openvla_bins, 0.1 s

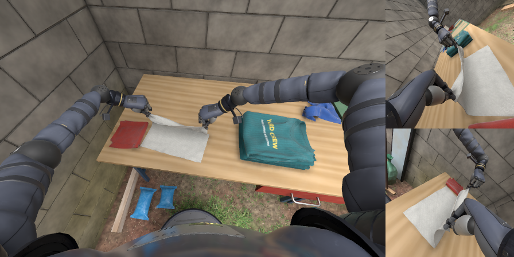R 57 -7 701, -10 59 80, -99 -8 -7, 0, tips 7 51 121, 19 36 120, 6 46 63, -10 43 56, -22 42 51. L -224 -70 748, 26 42 87, -96 22 18, 0, tips 8 -50 123, 19 -39 121, 6 -47 62, -10 -43 56, -22 -42 51. Base. Head -5 55. Camera 1496, 0 -57 -82

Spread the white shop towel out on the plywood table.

126 137 129 126 130 126 0 128 128 128 128 128 128 128 128 128 128 128 128 128 128 128 126 136 129 126 131 130 0 128 128 128 128 128 128 128 128 128 128 128 128 128 128 128 128 128 128 128 128
